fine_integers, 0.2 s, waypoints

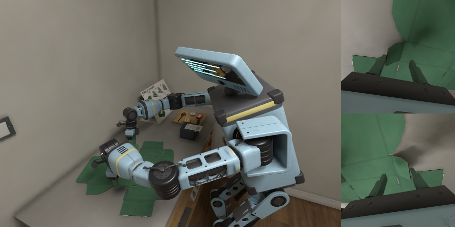R 637 -128 69, -1 12 -99, 2 -99 -12, 62. L 629 158 69, 1 -12 -99, 3 -99 12, 62. Base. Camera 304 798 754, 9 -89 -44, -100 -9 -2
63716,-12786,6884,-30198,-263,91,6241,62892,15829,6857,30193,526,89,6239,0,0,0

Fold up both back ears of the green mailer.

63674,-12392,6706,-30031,-317,120,6179,62889,15434,6695,30049,498,55,6171,62,11,6
